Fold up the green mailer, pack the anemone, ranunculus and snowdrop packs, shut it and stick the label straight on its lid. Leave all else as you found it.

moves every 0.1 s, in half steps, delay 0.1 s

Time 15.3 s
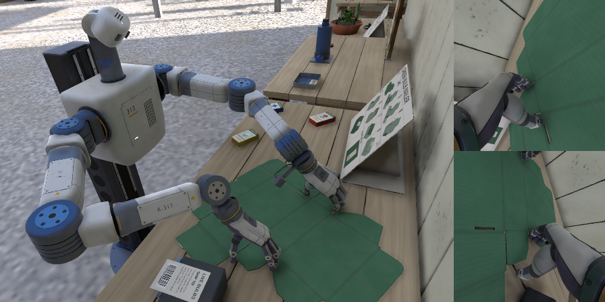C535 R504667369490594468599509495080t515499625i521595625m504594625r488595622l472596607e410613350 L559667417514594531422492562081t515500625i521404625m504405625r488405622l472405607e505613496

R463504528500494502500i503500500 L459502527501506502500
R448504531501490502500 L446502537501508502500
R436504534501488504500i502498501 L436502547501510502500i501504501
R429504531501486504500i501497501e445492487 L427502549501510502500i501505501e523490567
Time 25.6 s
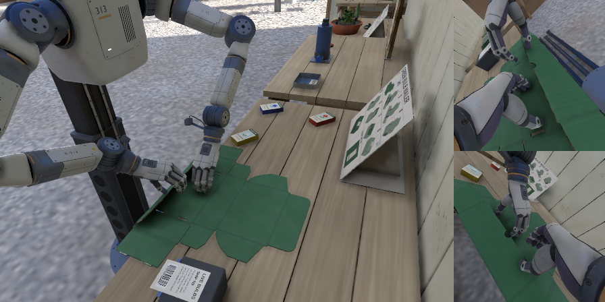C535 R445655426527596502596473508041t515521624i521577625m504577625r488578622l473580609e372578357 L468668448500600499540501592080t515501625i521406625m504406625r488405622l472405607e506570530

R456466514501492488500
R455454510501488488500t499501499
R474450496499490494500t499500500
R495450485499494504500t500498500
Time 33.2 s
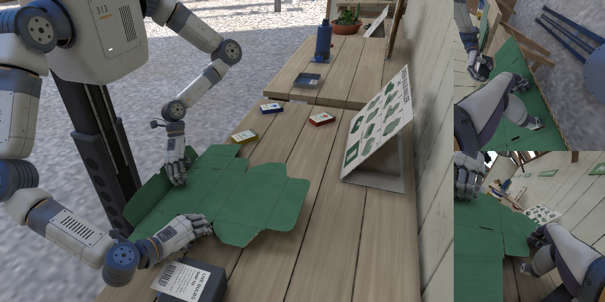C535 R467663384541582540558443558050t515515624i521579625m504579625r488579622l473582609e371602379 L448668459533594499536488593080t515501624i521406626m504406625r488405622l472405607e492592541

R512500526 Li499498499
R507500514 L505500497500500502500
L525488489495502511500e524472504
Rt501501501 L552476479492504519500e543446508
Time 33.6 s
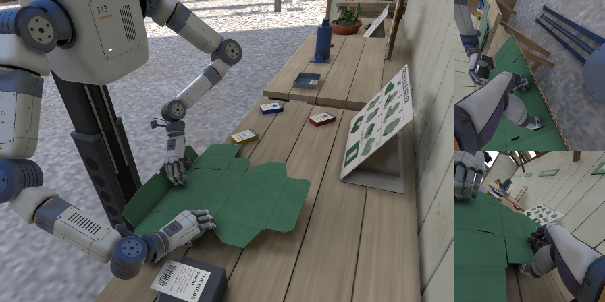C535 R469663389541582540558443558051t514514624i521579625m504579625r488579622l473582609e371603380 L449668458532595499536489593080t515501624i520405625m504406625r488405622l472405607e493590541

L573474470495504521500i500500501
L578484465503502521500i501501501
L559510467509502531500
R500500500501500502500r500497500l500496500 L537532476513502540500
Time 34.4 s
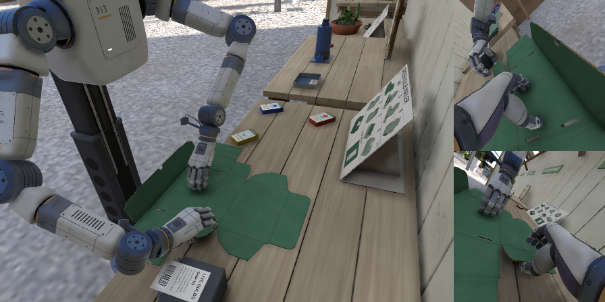C535 R470662392528587540561451562036t515524623i521573625m504577625r488575622l473577609e375599375 L465668450500600500541500591079t515499624i521405625m505406624r488405622l472405607e506569529

R526482522489472563500t503521493i500490498m500494499
R527486523488470569500t501505499i500499500m500498500 Lt500503500i500502500m498501502
R525490526488470569500t500504500i500494500m500492500r500491500l500492500 Li500503500
R522494528488470567500t500508497i500491498m500491499r500490500l500490500 Lt499504500
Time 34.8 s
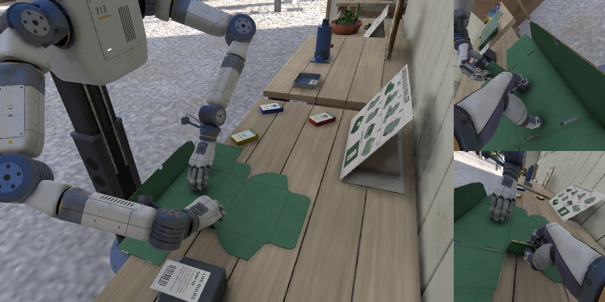C535 R472659396481592534561484577006t517545618i521562623m504570624r488574622l473576609e397593369 L465668451501600500541500591079t515498624i521404625m505404624r488405622l472405607e506569529

R520498527490472561500t502516492i500487496m500490498
R517500524492476553500t502514493i500490497 Lt499505499m497502502
R514498520493482539500t502515493i499487496m500494499r500495500l500495500 Lt499506499
R511498515496488528500t502516492i499486495r500495500
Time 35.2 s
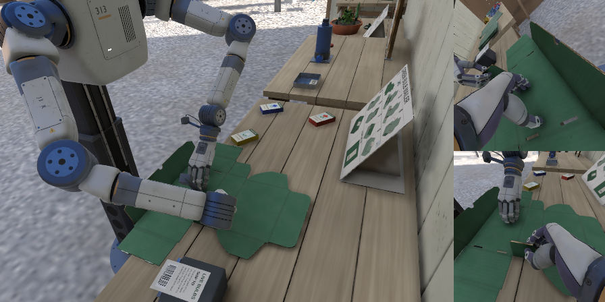C535 R473658401442579521547512587000t517547618i521560623m504561622r488565622l473566609e419590376 L465668451500600500541500591078t515499625i521406625m505405624r488405622l472405607e506569529

R508498508499494514500t503518490i499484493 Lm497502503
R505500503t503521489i500482493m500494499r500496500l500496500 Lt499507500
R500504500i500481493 Lt499507499m497502503
R499508498t503521488m501493498r500497500l500497500 Li500499500
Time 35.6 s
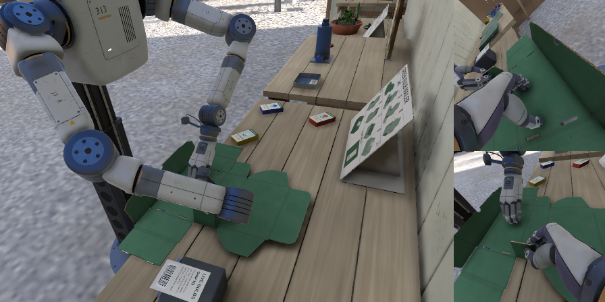C535 R474657402435574517543517589000t517547619i520559624m504559623r488559622l472561609e424589379 L465668451500600499541501591078t515499625i521407625m504405625r488405622l472405607e506570529

Rt503523487i500479491m501492497r500494498l500497500 L510534517506496499500
Rm501492498
Rr501494498
Lm497503502
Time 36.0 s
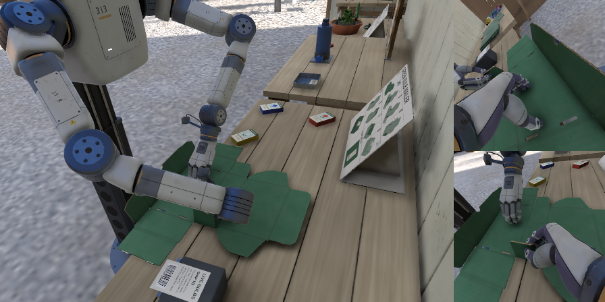C535 R474658402435574518543517589000t517547620i522559625m505558624r487558622l472557609e424589379 L465668451500600499541502591081t514502624i521406625m504405625r488405622l472405607e506570530

hold
hold
R489498502492500490500 Lt500503500
R482488506485500476500t502525485 Lt501503500
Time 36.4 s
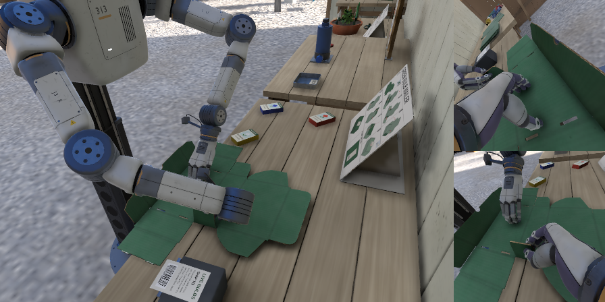C535 R474657402437576516543517589000t518547620i522558624m505558624r488557622l472557609e422589378 L465668451499600498541502591081t514502624i521406625m504405625r488405622l472405607e506570530

R471480510481500461500
R464480514478500452500e381488437 Lm497504502
R459482517475500447500
R456488521474500445500 Lt501502500
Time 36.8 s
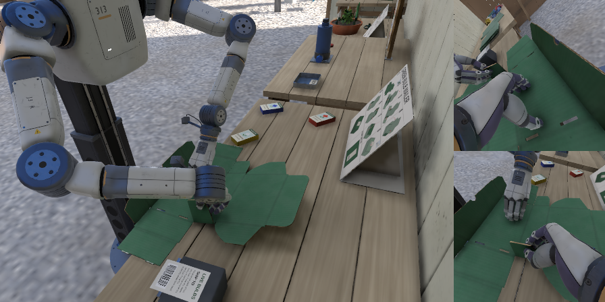C535 R469654403464593503548516586000t517546620i522558624m505558624r488558623l472557609e400588366 L465668451500600499541501591081t514502624i521406625m504405625r488405622l472405607e506570530

R454492522474500445500
R451498524474500445500
R451504524474500445500
R452510522474500445500 Lt501501500
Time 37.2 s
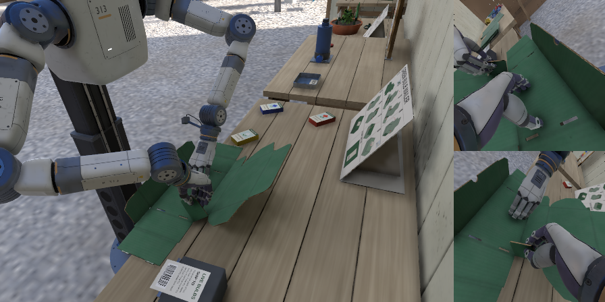C535 R462653407502599485554511584000t517546620i522558624m505558624r488558623l472557609e378583360 L465668451500600499541501591081t514502624i521406625m504405625r488405622l472405607e506569530

R454518522474500443500
R456522521474500443500
R459526519474500445500 Lt502501500m497505502
R463530518474500447500
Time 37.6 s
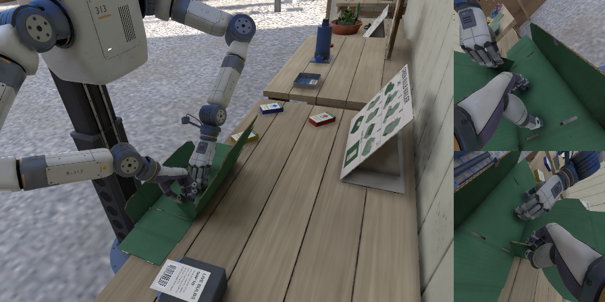C535 R455655410539586469557504582000t517546620i522558624m505558624r488558623l472557609e358584365 L465668451500600499541501591081t514501625i521406625m504405625r488405622l472405607e506569530

R470530515476500453500
R475530511480500462500
R482526500487500476500
R487524493
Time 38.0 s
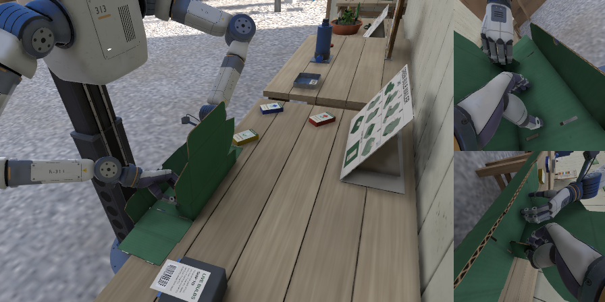C535 R450659412561568459557498582000t517546620i522558624m505558624r488558622l472557609e340592383 L465668451500600499541501591081t514501625i521406625m504405625r488405622l472405607e506569530

R494518488 Lt503500499
Rt504526485i497480491r500495498 Lm497506501
hold
hold
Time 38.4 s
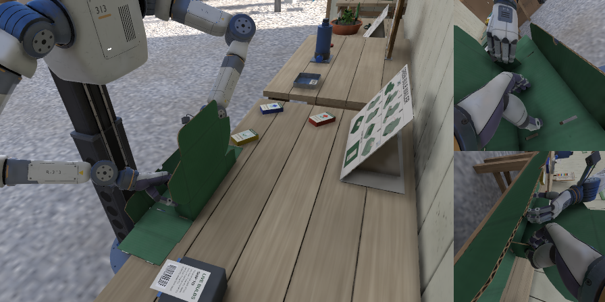C535 R449660412562567459557498582000t516547620i517558624m505559624r487559622l472557609e338592385 L465668451500600498541501591081t514501623i521406625m504404625r488405622l472405607e506569530

Rt505525485i503480492m500491496 Lt503500501m497508502
L508526510
L504492507
L501452506t502495500i500505500m499509501r500505500l501504502
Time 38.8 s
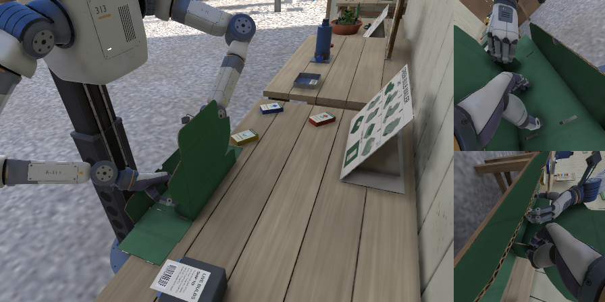C535 R449660412562567459557498582000t515547620i516558624m504559624r487559622l472557609e338592384 L465668452500600500541500591080t516501624i521406625m502405626r488405622l472405607e507569530

L490414518504488499500t499495500m502505499
L479400544502478500500t499490501i500505501e500486595
L470418583500460500500t499499500i500501500e474520646
L465444607498448500500t499496500i500505500m500504500r500505500l500504501e444544668
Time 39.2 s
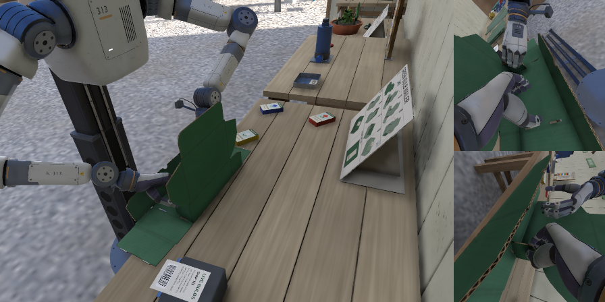C535 R450660411562567459557498582000t515547620i516559625m504558624r487558622l472557609e339592384 L462651460500600501527499596067t516493625i521411626m504411625r488410622l473409608e506567547

Rt506525485i503479490r501496499 L456472617498448500500t500492500m500503500e423550663
L448494609498456500500t500497500m500504500e417542635
L447528578500474500500t500488499i500507500m500504500
R494514499500500502500 L456556547t499502500i500501500m500501500
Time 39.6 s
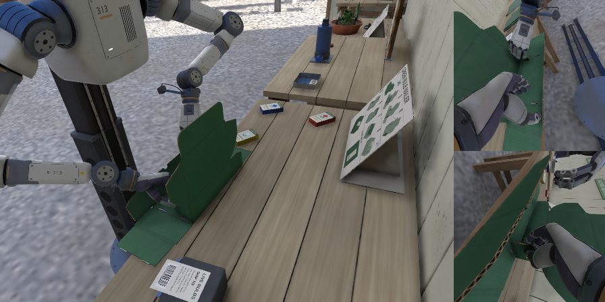C535 R451659411562567459557498582000t518546620i530557625m504557624r488556622l472557609e339592384 L452649481500600500498500600057t515488625i521417625m504415625r488415622l473412609e491576574

L475564519i500499500
L493552504500504500500t500503500i500501500m500503500r500504500l499501500
Ri490479490m500494497 L505526495500522500500i500502500
Rt504526484i490478489 L511504490500544500500t500497500i500503500m500504500r500504500l500504500
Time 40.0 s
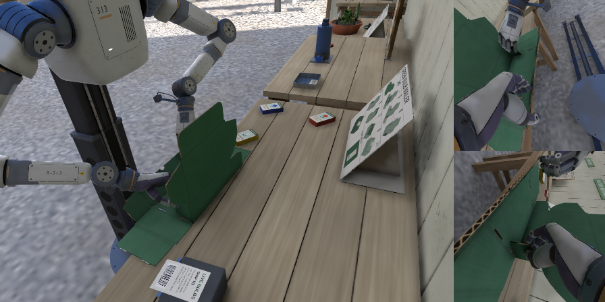C535 R450659411562567459557498582000t517546620i528557625m504557624r488557622l472557609e338592385 L449659483500600500503500600055t515488624i521418625m504418625r488418622l472413609e489579574

Rt505527484 L515490487500556500500t500492500i500504500e574436439
R497510497 L517488488500558502500t501482498i500509499m500504499r500502500l500504500
L518488486501558502500t501470494i500515498m500507499
L516490485502556500500t501472493i500516498m500508499r500506500l500507500
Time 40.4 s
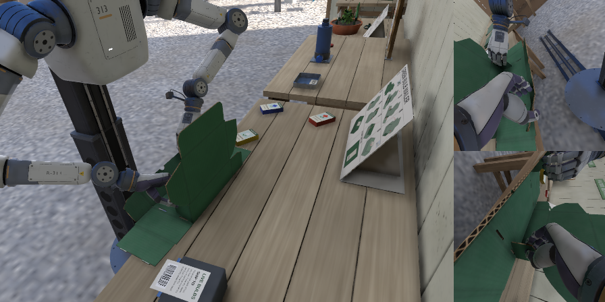C535 R450660411562567459557498582000t515546620i523558625m504558624r488557622l472557609e338592385 L452656481500600500540501592034t517474623i520426625m504423624r488420622l472418609e503566560

Rt508526484i497478489m501492496 L514492483502556500500t500485496m500508499r500510500l500510500
L513494480500550500500t499496499r500510500l500509500
L525500463t498505502i500497501m500501501r500504500l500503500
L531508446502504500500t498515503i500490501m500494501r500495500l500495500
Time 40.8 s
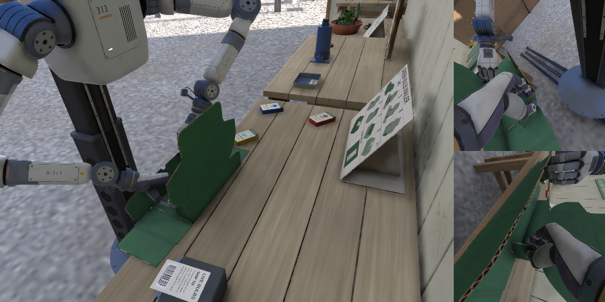C535 R450660411562567459557498582000t515546620i521558625m504558624r488557622l472557609e338592384 L456655477500600499566500575015t518464621i520436624m504430624r488430622l472428609e512550537

L523508438502486500500t498521503i501485501m500491501r500491500l500491500
Rt509527483r500497499 L505504442500476500500t497519502i501487501r500492500l500492500
L491498451500472500500t497513501i501492501
L483494459500474500500t497507500i500498500
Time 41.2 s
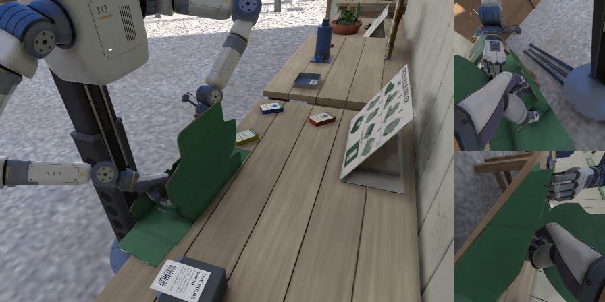C535 R450660411562567459557498582000t515546620i521558625m504558624r487557622l472557609e338592384 L458656466500600501556499583053t516489625i521420625m504421625r488421622l472419610e511555534

L476492463500474500500
L477492474498474500500t498497500i500501500
L501494504498472500500t498494500
L524498537498470500500t499493500
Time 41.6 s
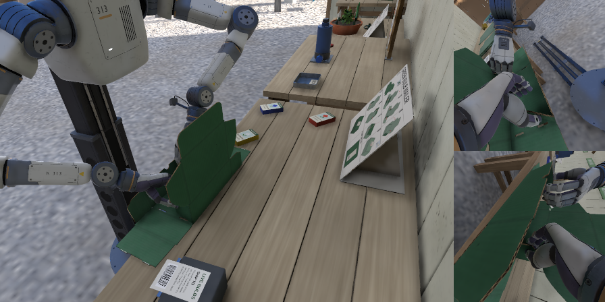C535 R450660411562567459557498582000t515547620i521558625m504558624r487557622l472557609e338592384 L454654461500600500539500592056t514492624i521421625m504421625r488420622l472418610e507566542

Rt510527483 L534502555500456500500t500493500e463534613
L528500558500442500500t501499500i500495500m500494500r500495500l501495500e445546621
L521480540500436500500t501502500e444542600
L518456519500438500500t501505500i500494500m500494500r500494500l500495500e455530568
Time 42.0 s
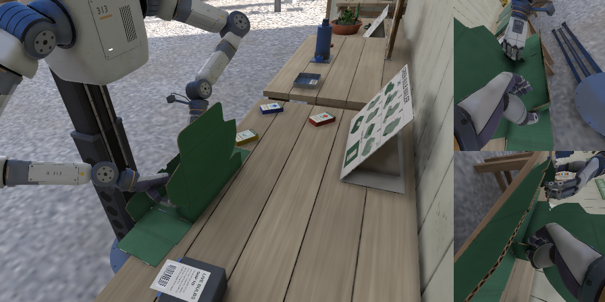C535 R450660411562567459557499582000t515547620i521558625m504558624r487557622l472557609e338592384 L460653472500600500504500600056t514488624i521417625m504417625r488417622l473414610e498574564

L525450514496438501500t501513500i500489500m500489500r500488500l500492498e460520556
L536458523493434504500l500493498e457514562
L548480542486432507500l500494498e447504576
Rt511527483 L556500558482432508500e441494585
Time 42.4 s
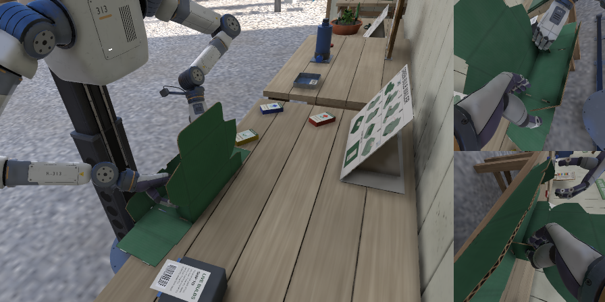C535 R450660411562567459557498582000t515547620i521558625m504558624r487557622l472557609e338592384 L467645476498600495460504591078t515500624i521407625m504406625r488405622l472406607e489576576

L560512568478432507500e439488584
L561516566478434507500e444484571
L553514556480442508500
L541510543484456507500
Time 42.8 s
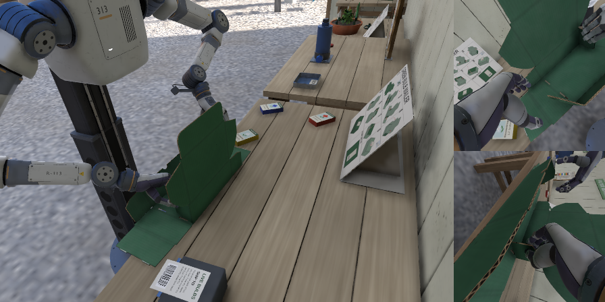C535 R450660411562567459557498582000t516547620i521558625m504558624r487557622l472557609e339592384 L478647489498598479424512564080t515501624i521406625m504406625r488405622l472405607e478573591

L523506524491474504500
hold
hold
hold
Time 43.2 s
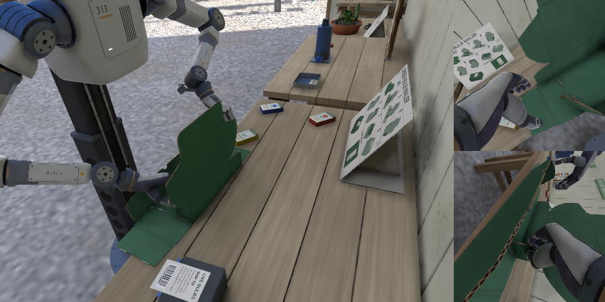C535 R450660411562567459557498582000t516547620i521558625m504558624r487557622l472557609e338592384 L481648492499597475417514554080t515501624i521406625m504406625r488405622l472405607e476573593

hold
Rt512527482i498477488r500498500
L502502499
hold
Ri497476488r500501500
L500500498
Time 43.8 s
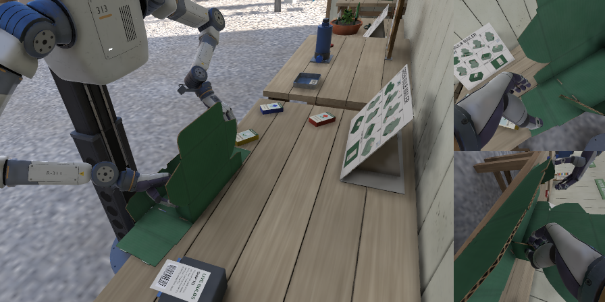C535 R450660411562567459557498582000t516547620i522558625m504558624r487558623l472557609e338592384 L481648492499597475417514554080t515501624i521406625m504406625r488405622l472405607e476573593

hold
Rt511527483i499477489r501497499
Rt511526484i499478490m500493497r501492497 L512506491500498500500
L534520477500496500500
Ri499477489r500495498 L558532462500494498500
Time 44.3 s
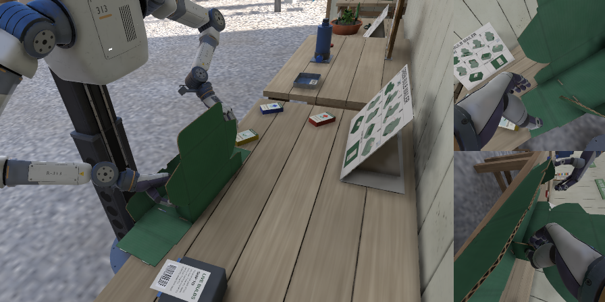C535 R450660411562567459557498582000t517547620i523558625m504558624r487556623l472557609e339592384 L484649490500597475417514553080t515501624i521406625m504406625r488405622l472405607e477574591

Ri497476488r500497498 L570540455499492498500e526532453
L565542450500498498500e526532449
L549544450502506499500e524530448
R500504498501500504500i500478489r501495498 L524542452504516499500
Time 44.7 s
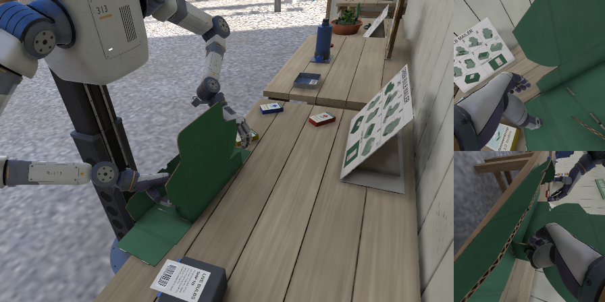C535 R450660411562567459557499582000t517547620i520558625m504558624r487557622l472557609e339592384 L497658480501597475416514553080t515501624i521406625m504406625r488405622l472405607e482581581

R503496495503500507500 L497536458505524497500
R505494495502500509500 L477526474504522499500
R503496497t509527483i502478490m501492497r500498499l500498500 L464516498
L460510511500500500500
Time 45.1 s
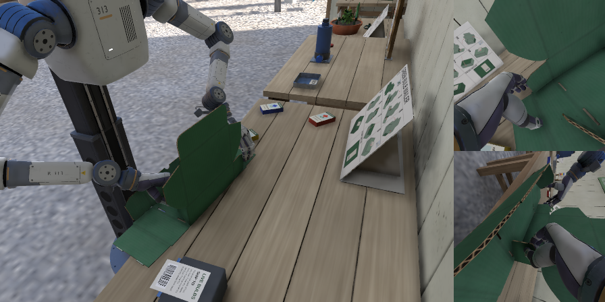C535 R451659411558571460557500582000t519548619i518559624m504556624r488554621l472557609e342590379 L494663475499598478424513564080t515501624i521406625m504406625r488405622l472405607e483584576

L465506517500494500500
Rt506526483i502475488m500492496r500500501 L473504512
L480506508500498500500
R499506496499502496500t506525485i501476489m500493497r501496498 L485512503i499500500
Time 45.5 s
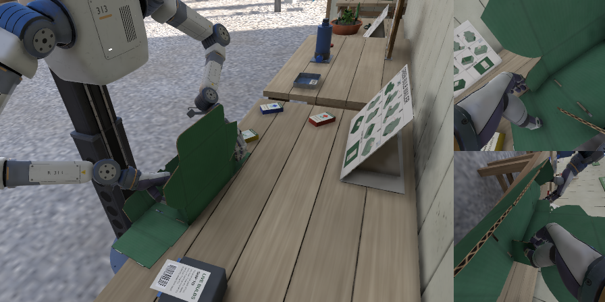C535 R451659411558570460557500582000t520548619i518559625m504556624r487554622l472555609e342590379 L488664477499597478422513561080t515501624i521405625m504406625r488405622l472405607e480586578

R493516494496502491500t506525485m501493497r501494498 L487516501500506500500
R489522493496500491500i501475489r501496499 L486518499500518500500e509494496
R489520493497500495500t504525485i498473487r500498500 L485518494500536500500
L484516490502548500500i501501501
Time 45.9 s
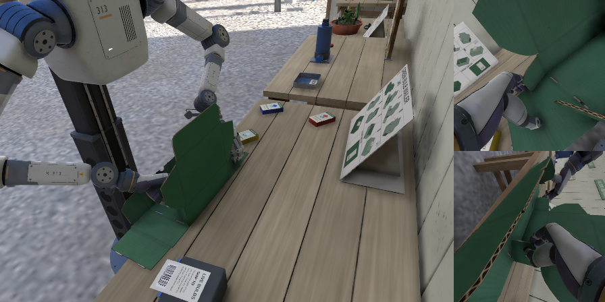C535 R450660411563566459556498583000t520549619i520560625m504557624r488554622l472555609e338591385 L485666477497597478430514570079t515500624i520405625m504406625r488405622l472405607e482584578

Ri500473487m501491496r500496498 L484518490502552500500
R499510496503502507500t501523486i499477490r501495498 L486516491500550498500
R504498499507502516500 L487516493499544498500i501501500
R506492499506502518500 L487516493496538499500
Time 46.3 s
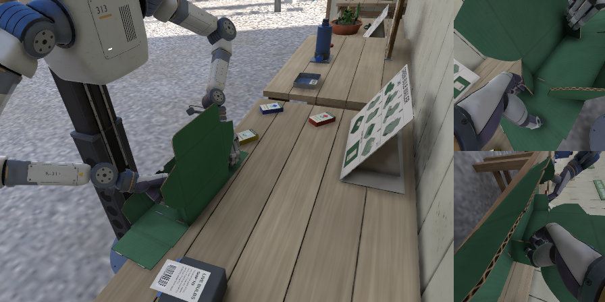C535 R450659411561568459557498582000t520548620i523560626m505556624r488553622l472555609e340591382 L482667475490598482457512589078t517500624i520406626m504406625r488405622l472405607e489578574

R506496499503500513500 L489516495496536499500t498502500
R504498501t500525485 L488514497496536499500t498501500
L488514499496536499500t497500500
R496508499499500496500 L488514499496532499500
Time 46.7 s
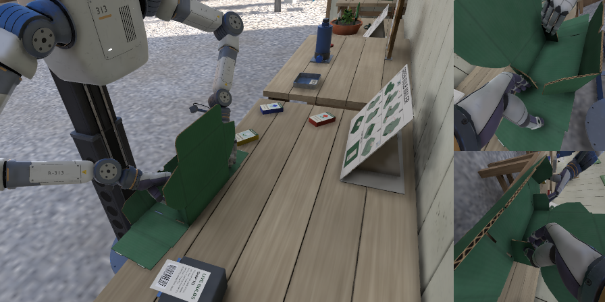C535 R451659410557572460557501582000t521548620i523559626m505556624r488552622l472555609e343589377 L479667474485598485479511597079t517501624i521407626m504406625r488405622l472405607e497572568

R491520496495500486500 L492514500496526499500t496501500
R487526495493502486500 L498506500494512499500t495501500i501499499
L504490499494496499500t494501500
L501466506495486497500t494504499i501494499m500497500r500498500l500497499
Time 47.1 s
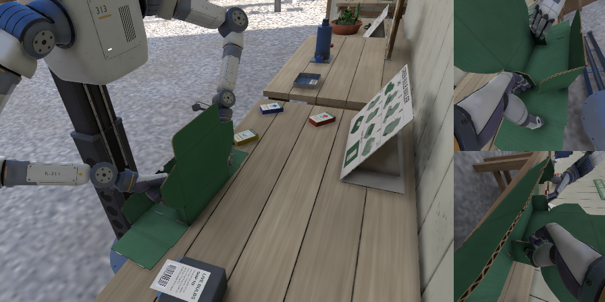C535 R450659410563566458557498582000t520548620i523559626m505556625r488554622l472555609e338592385 L478666474484598486488512599080t514501625i521407625m504406625r488405622l472405607e499570566

L489438520494482492500t498503500i500496500e474484566
L472438539493472484500t502501500e451496585
L464456549491458475500e423524593
L461476552489446467500t503499500e407550581
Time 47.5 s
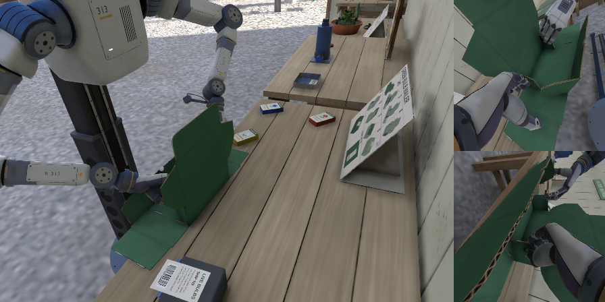C535 R450659410563566458557498582000t520548620i523559626m505557625r488554622l472555609e337591385 L474656481497598480471518594085t514503624i521403625m504403625r488403622l472403606e490570581

L463486551488442462500e411560555
L467498552487444460500e419564530
L468516556485448458500e416570515
L473542555485466458500
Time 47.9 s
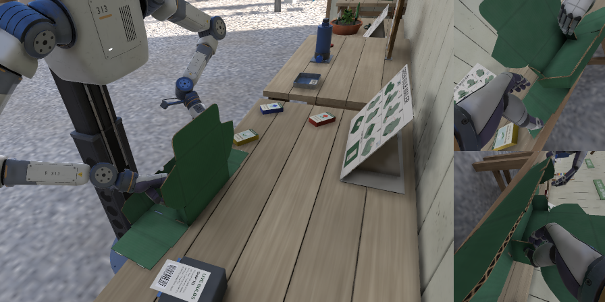C535 R450659410563566458557498582000t520548620i523559626m505557625r488554622l472555609e338591385 L469655492531592477446537575085t515503624i521403625m504403625r488403622l472403606e473582589

L484570550486490462500
L497580540491510469500
L503572531495516476500
L502550519497512485500
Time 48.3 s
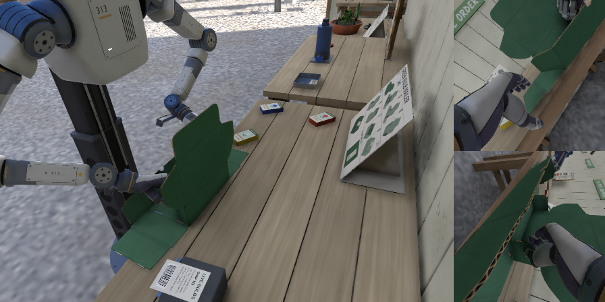C535 R450659410563566458557498582000t520548620i523559626m505556625r488554622l472555609e338591385 L468668500551581471456554572085t515503624i521403625m504403625r488403622l472403606e466589587

L500526508
hold
hold
hold
hold
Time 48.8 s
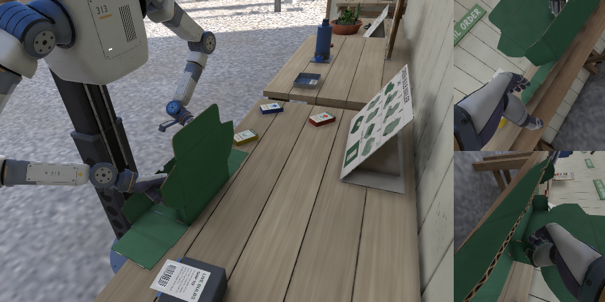C535 R450659410563566458557498582000t520548620i523559626m505557625r488554622l472555609e338591385 L468671502553579469459555572085t515503624i521403625m504403625r488403622l472403606e465590587

hold
L504500499
hold
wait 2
L535502473500508500500
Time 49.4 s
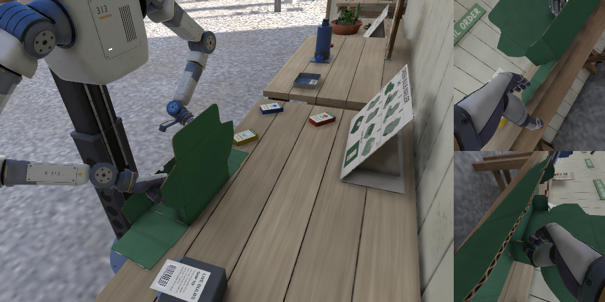C535 R450659410563566458557498582000t520548620i523559626m505557625r488554622l472555609e338591385 L468671502553579469459555573085t515503624i521403625m504403625r488403622l472403606e465590587

L565502452500514500500e538492480
L567498450500512500500
L540490468
L518468486
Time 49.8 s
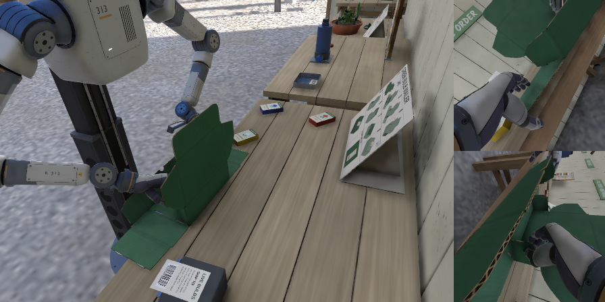C535 R450659410563566458557498582000t520548620i523559626m505556625r488554622l472555609e337591385 L478671494550579466464555575085t515503624i521403625m504403625r488403622l472403606e471589584

L505444495500500502500
L503426497496498507500
L503418495491496512500t499500500
L503416486483490519500e511460525
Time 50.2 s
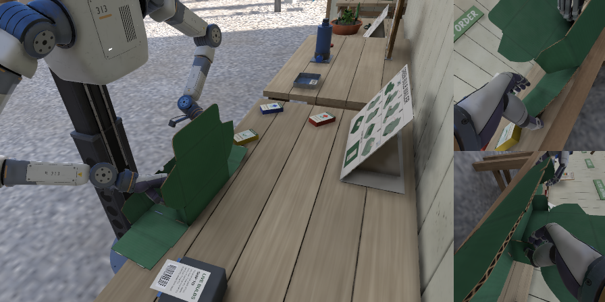C535 R450659410563566458557498582000t520548620i523559626m505557625r488554622l472555609e338591385 L479660493548580465462555574086t516504624i521403625m504403625r488403622l472403606e472582589

R497518495 L501418480478484526500
R501508496501500506500 L501422471471480534500
R503498497502500509500 L498426467464476541500
R503498497 L492438457457476543500t499498500
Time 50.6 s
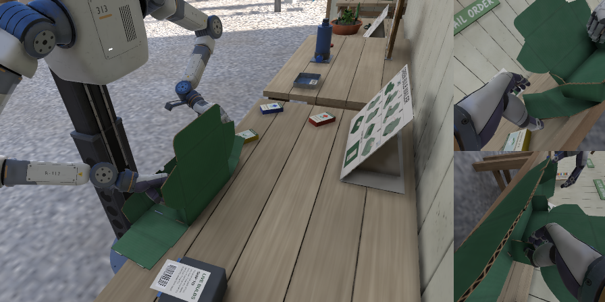C535 R450659410562567459557498582000t520548620i523559626m505556625r488553622l472555609e339590382 L479643489537582455443557559087t515505624i521403625m504403625r488403622l472403606e473577592

L483452449455480545500t500497501
L475478441460488538500e501536469
L469502437469496528500t502498501e501548459
L472522442482502516500t503498500e500548457
